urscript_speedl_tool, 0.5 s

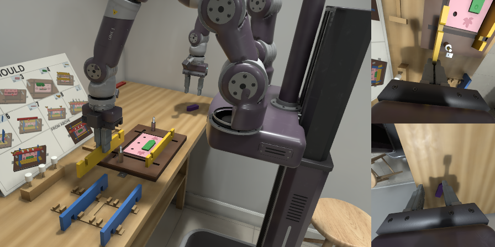R 67 377 1122, 0 100 0, -95 0 31, 46. L -194 410 668, -1 100 -1, 95 1 -32, 8. Base. Camera 494, 4 43 90, 100 -9 0

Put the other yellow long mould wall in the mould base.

speedl(in_tool([-0.001, 0.000, 0.000, 0.00, 0.00, 0.00]), a=5) # right
rq_move(131) # right
speedl(in_tool([0.220, 0.003, -0.006, 0.00, 0.00, 0.00]), a=5) # left
rq_move(255) # left
set_base([0.000, 0.000, 0.000])
